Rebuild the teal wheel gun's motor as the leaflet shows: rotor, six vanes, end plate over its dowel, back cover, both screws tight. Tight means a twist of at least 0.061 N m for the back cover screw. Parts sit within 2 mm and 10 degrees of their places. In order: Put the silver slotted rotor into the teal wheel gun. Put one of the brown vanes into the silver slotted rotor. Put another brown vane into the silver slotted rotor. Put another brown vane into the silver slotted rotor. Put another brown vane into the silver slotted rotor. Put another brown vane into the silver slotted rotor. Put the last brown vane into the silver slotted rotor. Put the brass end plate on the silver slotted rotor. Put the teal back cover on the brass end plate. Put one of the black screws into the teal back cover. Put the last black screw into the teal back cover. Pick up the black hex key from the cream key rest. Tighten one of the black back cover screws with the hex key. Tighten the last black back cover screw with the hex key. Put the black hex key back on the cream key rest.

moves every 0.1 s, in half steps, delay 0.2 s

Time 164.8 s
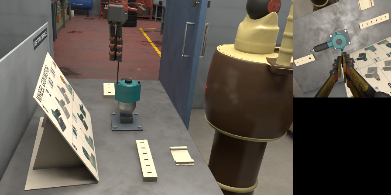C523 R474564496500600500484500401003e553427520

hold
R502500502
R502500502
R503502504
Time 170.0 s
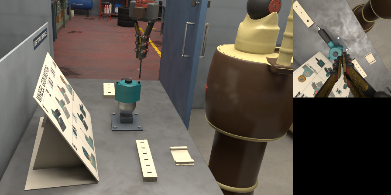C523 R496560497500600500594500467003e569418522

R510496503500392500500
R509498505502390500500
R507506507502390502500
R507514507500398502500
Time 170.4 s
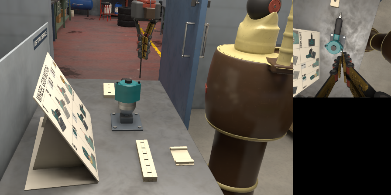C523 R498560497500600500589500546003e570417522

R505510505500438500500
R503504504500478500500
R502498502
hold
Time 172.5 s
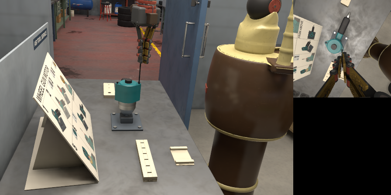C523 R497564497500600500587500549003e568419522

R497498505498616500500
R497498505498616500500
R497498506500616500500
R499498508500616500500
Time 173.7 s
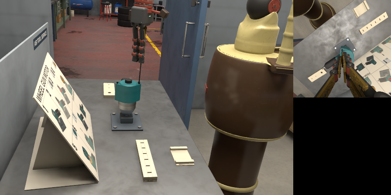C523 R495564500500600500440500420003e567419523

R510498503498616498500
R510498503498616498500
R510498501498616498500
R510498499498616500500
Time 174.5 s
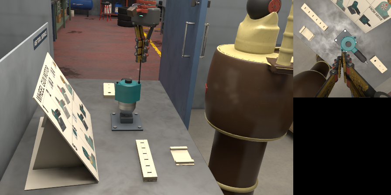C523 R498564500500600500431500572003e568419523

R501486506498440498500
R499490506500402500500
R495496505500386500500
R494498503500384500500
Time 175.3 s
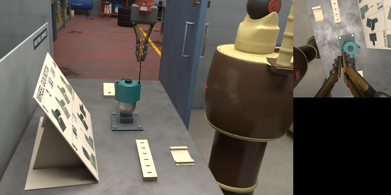C523 R496563500501600500402501479003e568419523

R498498498500384500500
R497498496502384500500
R499496494500384500500
R503496494500384500500
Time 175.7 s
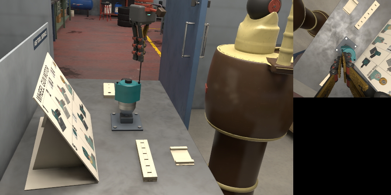C523 R495563500500600500454500411003e567419522

R505496495500382502500
R506496497500382502500
R506496497500384500500
R508498497502384500500
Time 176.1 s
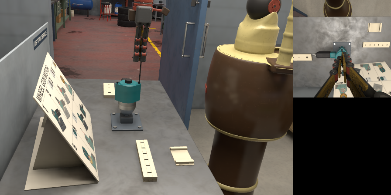C523 R495563498500600500528500404003e567419522

R508498499502384500500
R510498499500384500500
R510496501500384500500
R510496503500384502500
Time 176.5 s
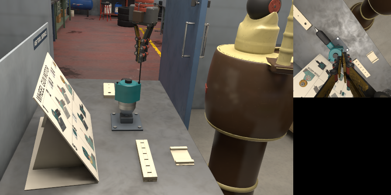C523 R496564497500600500596500471003e568419522

R509496505500384500500
R509498507500384500500
R507498507500384500500
R507498507500392502500
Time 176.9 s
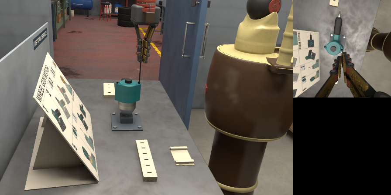C523 R498563497500600500584500554003e569419522

R505496505500432502500
R503496504500474500500
R502496502
hold
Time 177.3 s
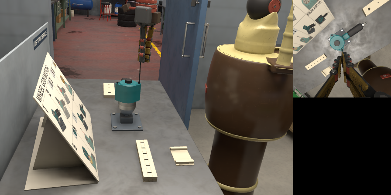C523 R498564498500600500536500593003e569418522

R502496502
hold
hold
hold
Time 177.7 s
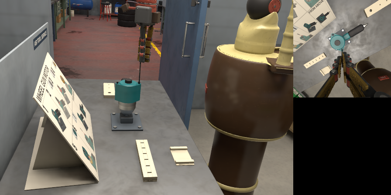C523 R498564498500600500535500594003e569418522

R502498502
R502500502
R502502502
R504502501
R504502501
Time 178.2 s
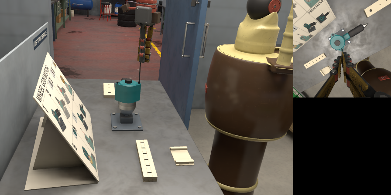C523 R498564498500600500535500594003e569419522

hold
hold
R502498500500546500500
R500498498500592500500
R497498496498608500500
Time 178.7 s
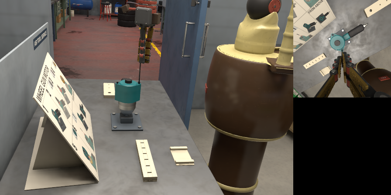C523 R498565498500600500539500592003e569419522

R496498499498608500500
R496498501498610500500
R496498501498610500500
R496498503498610500500
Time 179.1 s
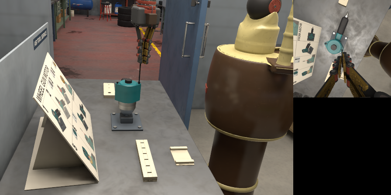C523 R497565497500600500593500535003e568419522

R497498505498610500500
R497498505500610500500
R497498506500610500500
R499498506500610500500
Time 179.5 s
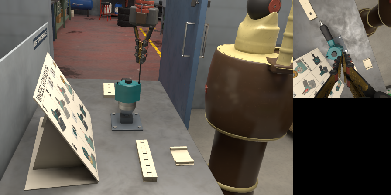C523 R496565497500600500589500455003e567420522

R501498508498610500500
R501498510498610500500
R503498510498610500500
R505498507500610500500
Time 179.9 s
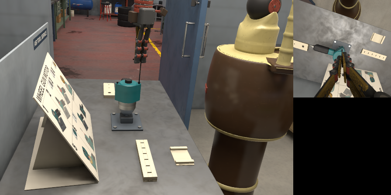C523 R495565498500600500537500407003e566420522

R505498507500610500500
R507498507500610498500
R507498507498610498500
R509498507498610500500
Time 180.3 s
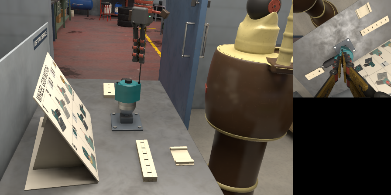C523 R495565500500600500447500415003e567420523

R509498505498610500500
R510498503500608498500
R510498501500610498500
R510498501498610500500
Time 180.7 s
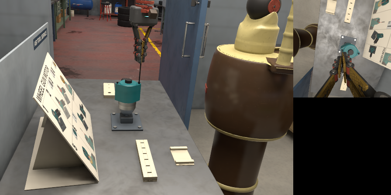C523 R496565500500600500404500471003e568419523

R510498499498610500500
R508498499498610500500
R506498497500600498500
R504492499
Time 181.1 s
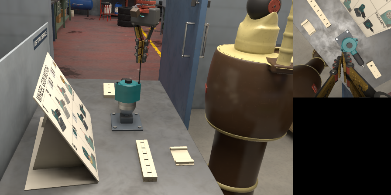C523 R498565500500600500414500551003e568419523

R502488502500494500500
R501486506500440500500
R499490506498402500500
R497496506500386500500
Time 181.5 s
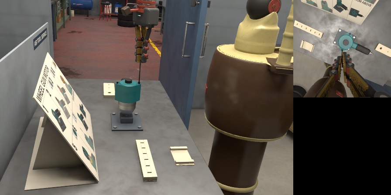C523 R498564500501600501439500580003e569419523

R495498505500384502500
R494498501500384500500
R496496501500384500500
R498496500500384500500
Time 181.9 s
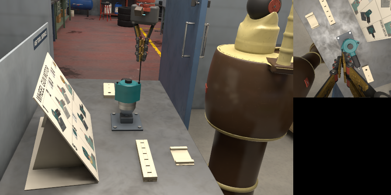C523 R497563500500600500401500513003e568419523

R498496498500384502500
R497496496500384502500
R497496496502384500500
R499498496502384500500
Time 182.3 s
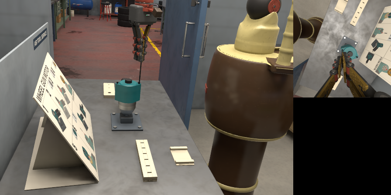C523 R495563500500600500427500432003e568419523

R501498496500384500500
R503496495500384500500
R505496495500384500500
R508496497500384500500
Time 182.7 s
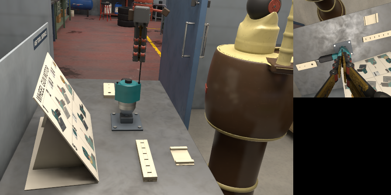C523 R495564498500600500516500401003e567419522

R508498497500384500500
R508498499500384502500
R508498499500384502500
R510496501502382500500
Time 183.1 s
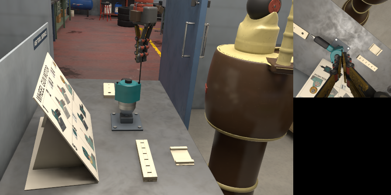C523 R496564497500600500586500449003e567419522

R510496503502382500500
R509496505500384500500
R509498505500384500500
R507498507500384500500
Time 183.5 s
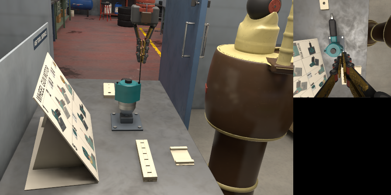C523 R497564497500600500597500523003e568419522

R507496507500392502500
R505496505500432502500
R505496503500476500500
hold
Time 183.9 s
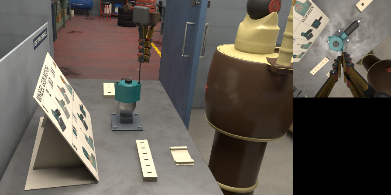C523 R498564498500600500541500591003e569418522

R502496502500500500500
hold
R502498502
hold
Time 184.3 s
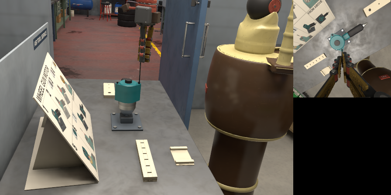C523 R498564498500600500537500593003e569419522

R502500502
R502500502
R502502502
hold
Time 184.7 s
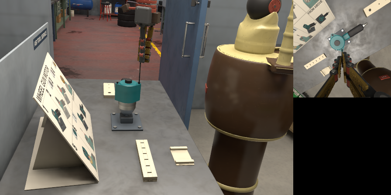C523 R498564498500600500537500593003e569419522

hold
hold
R502498500498548500500
R500498498498598500500
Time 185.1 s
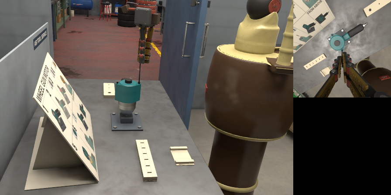C523 R498565498500600500537500593003e568419522

R498498498498616500500
R496498499498618500500
R496498501498620500500
R496498503498618500500
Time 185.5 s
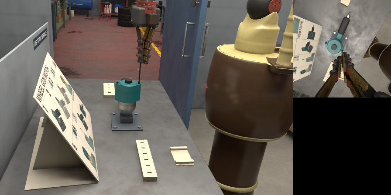C523 R497565497500600500592500538003e568419522

R496498503498618500500
R497498505500618500500
R497498506500618498500
R499498508498620500500
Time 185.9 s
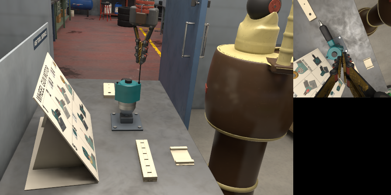C523 R496565497500600500592500462003e567420522

R501498508498620500500
R501498508500618500500
R503498508500618498500
R505498509500618498500
